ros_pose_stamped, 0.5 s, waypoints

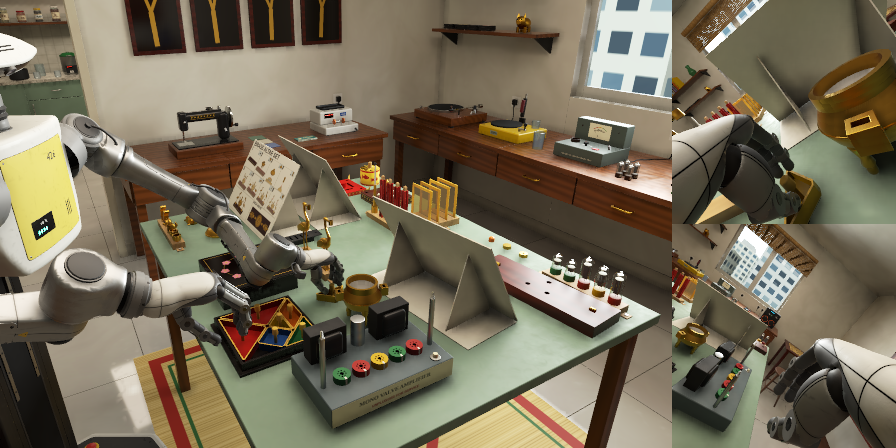R 578 -346 310, 38 18 -91, 82 38 42, 27, tips 15 29 134, 25 72 136, 6 72 135, -11 73 131. L 727 218 46, 24 20 -95, -73 -61 -32, 26, tips 15 -29 135, 25 -72 136, 6 -72 135, -11 -72 131. Base. Camera 770 -999 784, -2 91 -41, 100 1 -2
right_pose: {position: {x: 0.5779, y: -0.3463, z: 0.3095}, orientation: {x: 0.524, y: 0.824, z: 0.183, w: 0.114}}
right_gripper: {position: 0.0269}
right_thumb: {thumb_x: 0.0149, thumb_y: 0.0287, thumb_z: 0.1344}
right_index: {index_x: 0.0252, index_y: 0.0717, index_z: 0.1357}
right_middle: {middle_x: 0.0063, middle_y: 0.0720, middle_z: 0.1352}
right_ring: {ring_x: -0.0112, ring_y: 0.0727, ring_z: 0.1315}
left_pose: {position: {x: 0.7266, y: 0.2178, z: 0.0460}, orientation: {x: -0.894, y: 0.417, z: -0.069, w: 0.146}}
left_gripper: {position: 0.0264}
left_thumb: {thumb_x: 0.0150, thumb_y: -0.0294, thumb_z: 0.1347}
left_index: {index_x: 0.0252, index_y: -0.0721, index_z: 0.1356}
left_middle: {middle_x: 0.0064, middle_y: -0.0720, middle_z: 0.1354}
left_ring: {ring_x: -0.0111, ring_y: -0.0725, ring_z: 0.1313}
base: {forward: 0.0000, left: 0.0000, turn_left: 0.000}

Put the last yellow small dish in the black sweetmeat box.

right_pose: {position: {x: 0.5785, y: -0.3461, z: 0.3091}, orientation: {x: 0.523, y: 0.824, z: 0.183, w: 0.115}}
right_gripper: {position: 0.0270}
right_thumb: {thumb_x: 0.0154, thumb_y: 0.0286, thumb_z: 0.1344}
left_pose: {position: {x: 0.7267, y: 0.2181, z: 0.0464}, orientation: {x: -0.895, y: 0.418, z: -0.064, w: 0.142}}
left_gripper: {position: 0.0102}
left_thumb: {thumb_x: 0.0167, thumb_y: -0.0395, thumb_z: 0.1348}
left_index: {index_x: 0.0252, index_y: -0.0630, index_z: 0.1356}
left_middle: {middle_x: 0.0064, middle_y: -0.0641, middle_z: 0.1355}
left_ring: {ring_x: -0.0111, ring_y: -0.0650, ring_z: 0.1313}
base: {forward: -0.0003, left: 0.0002, turn_left: 0.000}
